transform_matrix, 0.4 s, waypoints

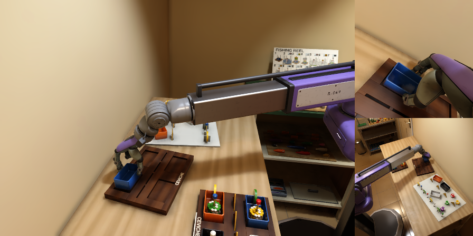R 828 342 58, -8 10 -99, 99 -11 -9, 51, tips 14 13 122, 24 79 123, 6 79 123, -7 29 64, -17 31 56. Base. Camera 522 957 599, 20 -87 -46, -97 -23 1
matrix: 0.116 0.990 -0.076 0.828 0.989 -0.108 0.101 0.342 0.091 -0.087 -0.992 0.058; gripper: 0.051; thumb: 0.014 0.013 0.122; index: 0.024 0.079 0.123; middle: 0.006 0.079 0.123; ring: -0.007 0.029 0.064; little: -0.017 0.031 0.056
base: 0.000 0.000 0.000

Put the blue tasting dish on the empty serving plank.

matrix: 0.111 0.994 -0.006 0.825 0.993 -0.110 0.044 0.343 0.043 -0.011 -0.999 0.049; gripper: 0.036; thumb: 0.015 0.019 0.121; index: 0.024 0.076 0.123; middle: 0.006 0.076 0.122; ring: -0.008 0.029 0.063; little: -0.016 0.031 0.058
